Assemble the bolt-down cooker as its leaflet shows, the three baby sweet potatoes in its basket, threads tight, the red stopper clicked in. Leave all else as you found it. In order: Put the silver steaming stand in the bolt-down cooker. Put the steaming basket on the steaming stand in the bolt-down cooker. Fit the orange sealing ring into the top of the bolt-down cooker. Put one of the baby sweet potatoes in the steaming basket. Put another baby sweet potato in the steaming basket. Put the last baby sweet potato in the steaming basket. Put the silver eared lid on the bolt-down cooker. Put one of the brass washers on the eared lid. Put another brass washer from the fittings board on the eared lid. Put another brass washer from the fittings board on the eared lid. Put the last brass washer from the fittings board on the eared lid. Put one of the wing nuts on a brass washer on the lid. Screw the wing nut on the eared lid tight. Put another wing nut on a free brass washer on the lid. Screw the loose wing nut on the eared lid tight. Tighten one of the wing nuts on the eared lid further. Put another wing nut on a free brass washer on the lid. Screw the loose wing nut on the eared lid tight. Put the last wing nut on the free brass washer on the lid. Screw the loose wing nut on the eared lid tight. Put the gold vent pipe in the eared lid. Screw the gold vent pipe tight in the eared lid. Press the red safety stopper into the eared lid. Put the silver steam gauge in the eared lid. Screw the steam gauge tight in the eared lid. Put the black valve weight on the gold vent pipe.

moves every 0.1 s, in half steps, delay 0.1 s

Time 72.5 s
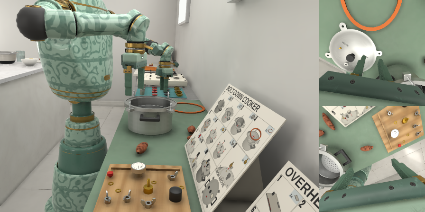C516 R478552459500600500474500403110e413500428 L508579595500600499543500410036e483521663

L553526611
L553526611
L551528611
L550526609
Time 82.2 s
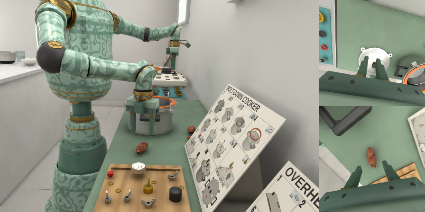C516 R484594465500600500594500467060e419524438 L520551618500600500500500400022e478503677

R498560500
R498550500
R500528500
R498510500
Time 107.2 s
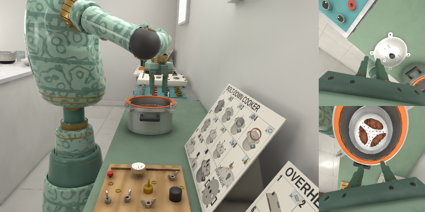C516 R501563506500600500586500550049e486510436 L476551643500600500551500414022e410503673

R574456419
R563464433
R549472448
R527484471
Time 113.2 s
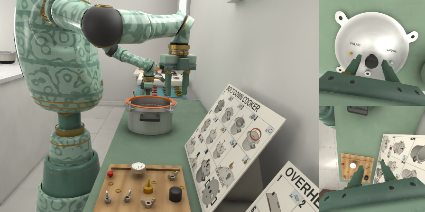C516 R513552450500600500592500538049e465501397 L485602605499600500501500400060e427527643

hold
hold
L500500500502500500460
L500500500500500500460
L500498500500500500460
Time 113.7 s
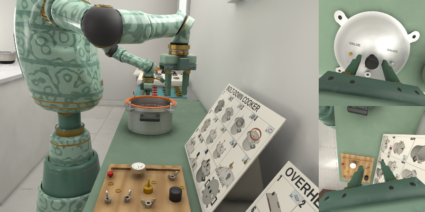C516 R513552450500600500592500538049e465501397 L485602605500600500501500400051e426527642

L500498500500500500490
L500498500500500500490
L500498500500500500490
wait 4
L500464498
L500428496
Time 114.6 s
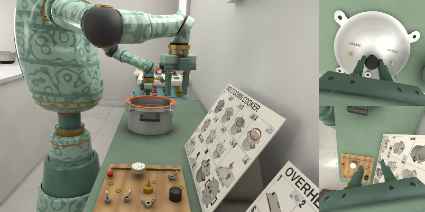C516 R513552450500600500592500538049e465501397 L485602605500600500501500400035e426527642

L501398494
L501388488
L501388474
L501394456
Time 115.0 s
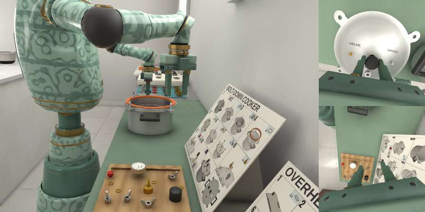C516 R513552450500600500592500538049e465501397 L485584604500600500501500400035e427519646

L498406432498500498500
L498418412
L497442400
L498462392
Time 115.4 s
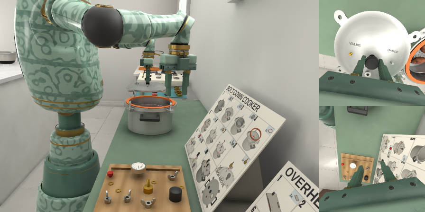C516 R513552450500600500592500538049e465501397 L484564590500600500502500400035e437513645

L495472386
L495480384
L495488386
L494492388
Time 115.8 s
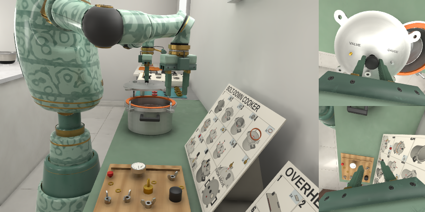C516 R513552450500600500592500538049e465501397 L484559566500600500502500400035e455513632

L496494406e550512428
L496494430e534510442
L496494462e519500470
Le507496491
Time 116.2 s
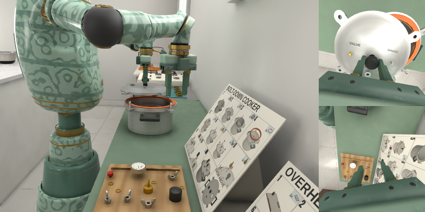C516 R513552450500600500592500538049e465501397 L483559546500600500501500400035e466515616

hold
hold
L512496479
L525498455500500502500
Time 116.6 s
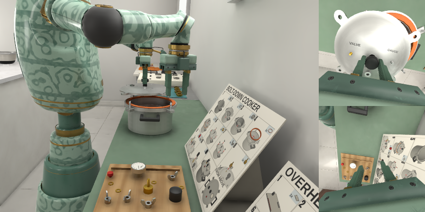C516 R513552450500600500592500538049e465501397 L483559544500600499501499400035e467515615

L532498446
L530498448502500502500
L520502462
L511508477
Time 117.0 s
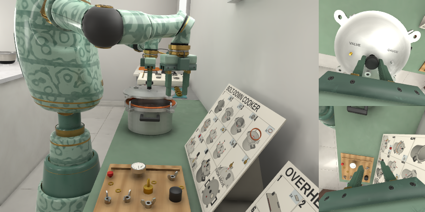C516 R513552450500600500592500538049e465501397 L489561534498600500501501400035e472515603

L505512489
L502510498
L498504500
hold
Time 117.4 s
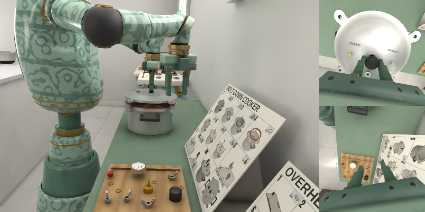C516 R513552450500600500592500538049e465501397 L491564530498600500501500400035e472517600

hold
hold
L500502502
L500510502
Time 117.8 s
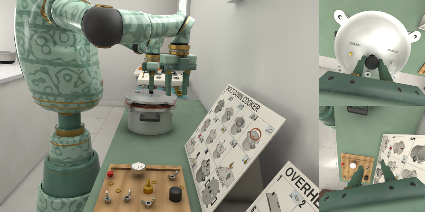C516 R513552450500600500592500538049e465501397 L491565530498600500501500400035e472518600

L498512500
L498512500
hold
L498502500500500500525
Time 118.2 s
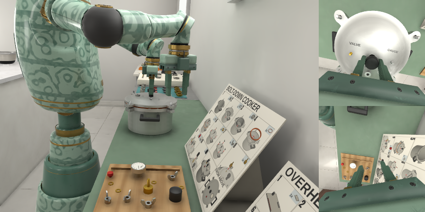C516 R513552450500600500592500538049e465501397 L491569531498600500501500400035e471521600

hold
hold
hold
hold
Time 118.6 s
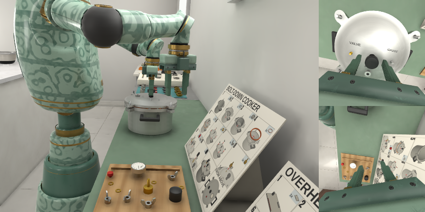C516 R513552450500600500592500538049e465501397 L490569531498600500501500400060e471521600

hold
L498466504
L499436512
L499440548e501460546
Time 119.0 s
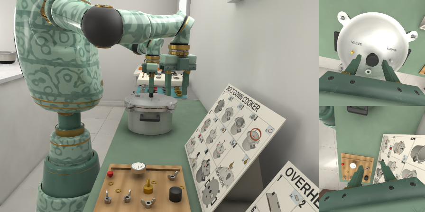C516 R513552450500600500592500538049e465501397 L490564531498600500501500400060e472519600

L500458587e478476577
L498474607
L499484615500500500500
L498490613
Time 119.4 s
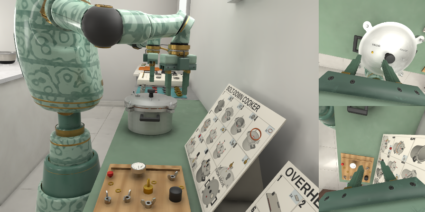C516 R513552450500600500592500538049e465501397 L491556550499600500501500400060e468512615

L498490613
L496490613
L497490615500500500500e427496568
L499490615
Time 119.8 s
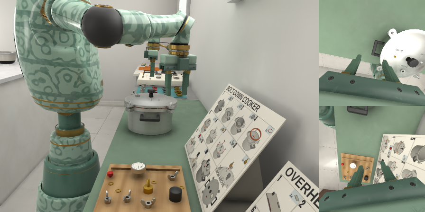C516 R513552450500600500592500538049e465501397 L491554575499600500501500400060e455509634

L499490615
L498488613
L498490611502500498500
L498492593
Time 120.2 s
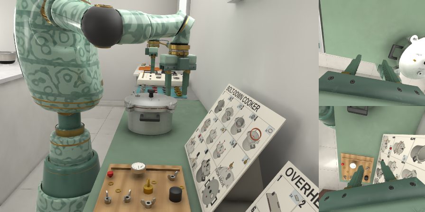C516 R513552450500600500592500538049e465501397 L491551600499600500501500400060e438507646

L498494571
L500496534
L499498508
hold
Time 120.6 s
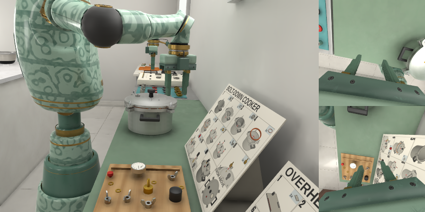C516 R513552450500600500592500538049e465501397 L491551612500600500501500400060e430505650

L500498500500500500500
hold
hold
B497501500
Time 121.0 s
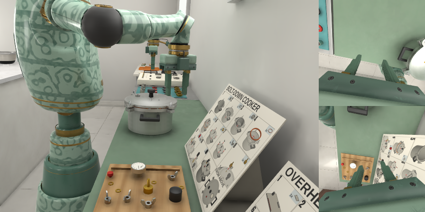C516 R513552450500600500592500538049e465501397 L491550612500600500501500400060e430504650

B494502499
B495502499
hold
hold
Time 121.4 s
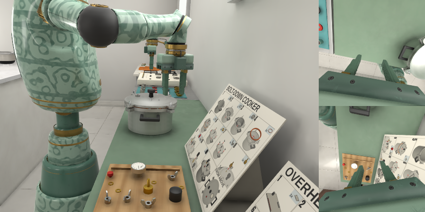C516 R510552450500600500592500538049e463501397 L489550613500600500501500400060e428504651

hold
hold
hold
hold
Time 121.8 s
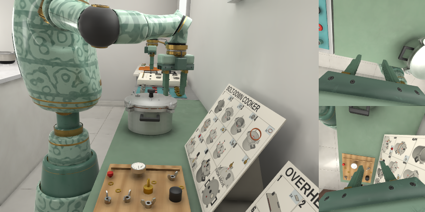C516 R511552450500600500592500538049e463501397 L489550613500600500501500400060e428505651

L500500500
hold
hold
R500504496500500500496
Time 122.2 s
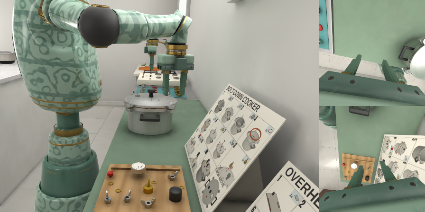C516 R511552450500600500592500538049e463501397 L489551613500600500501500400060e428505651

R505526471
R508554445500500500491
R511574422
R514584412500500500494
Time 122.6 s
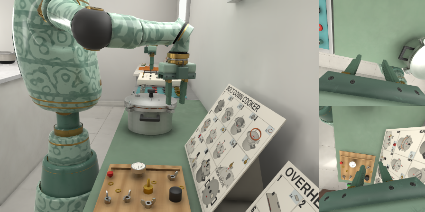C516 R512558444500600500592500538038e460503395 L489551613500600500501500400060e428505651

R514588406
R514588406500500498494
R516588406
R514586410500498498496
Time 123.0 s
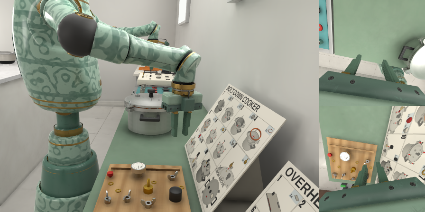C516 R515579422499600500592501538026e453506392 L489550613500600500501500400060e428505651

R511574422
R510556441
R504530467
R501508490
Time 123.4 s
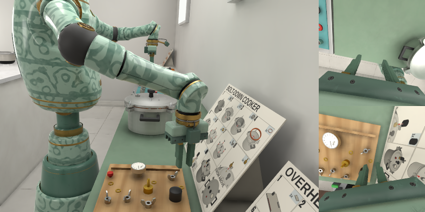C516 R517594406499600500592501539022e453511394 L489550613500600500501500400060e428505651

hold
hold
R498526496
R493554491
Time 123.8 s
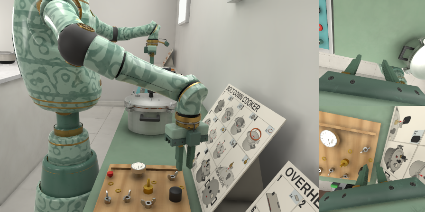C516 R517595406500600500592500539022e452512394 L489550613500600500501500400060e428504651

R493560493
R498552498500500498500
R500534500
R498518500
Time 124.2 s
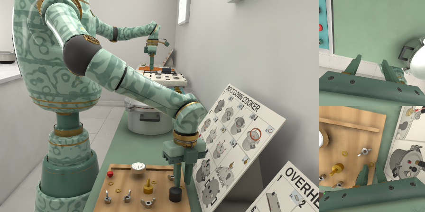C516 R516607405500600500592500539022e454518397 L489550613500600500501500400060e428505651

R500508500
R500502500
hold
R500500500500500500478
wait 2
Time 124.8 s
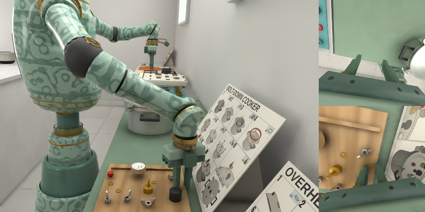C516 R516609405500600500592500539022e454519398 L489550613500600500501500400060e428505651

hold
hold
hold
hold
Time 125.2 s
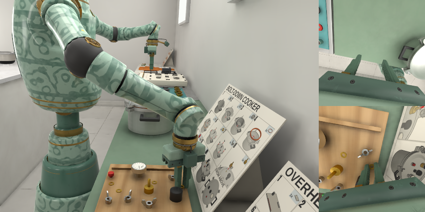C516 R516609405500600500592500539014e454519398 L489550613500600500501500400060e428505651

hold
R496464504
R492430515
R475428547
R459444581
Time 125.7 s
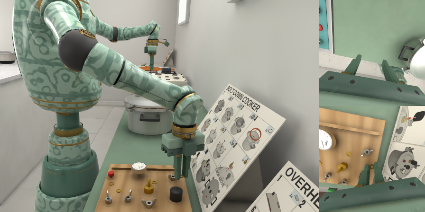C516 R515600407501600499592499539014e452515395 L489550613500600500501500400060e428505651

R451456598
R447460604
R447464604
R447464604e515498506
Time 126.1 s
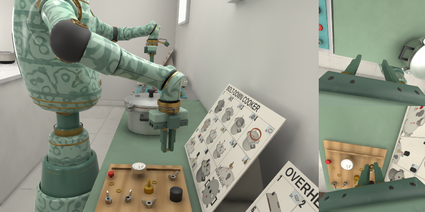C516 R505590429501600499592499539014e449510391 L489551613500600500501500400060e428505651

R447462604
R445462607
R447464606
R447464606
